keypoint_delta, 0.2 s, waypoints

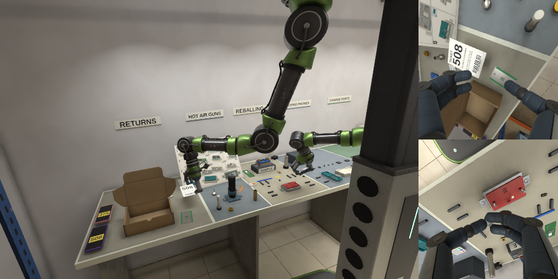R 502 543 1020, -10 98 20, -99 -11 6, 0, tips 0 -11 129, 12 4 130, -12 10 131. L -114 491 841, -15 94 31, 50 34 -80, 52, tips 0 34 131, 12 -34 134, -12 -34 134. Base. Camera 1411, -2 28 96, 100 7 0

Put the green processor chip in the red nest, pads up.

R477507500496501494506501501t500501499i500500501m500498500 L494503500495500487524509494t500500500i500500499m500500499 B500500500
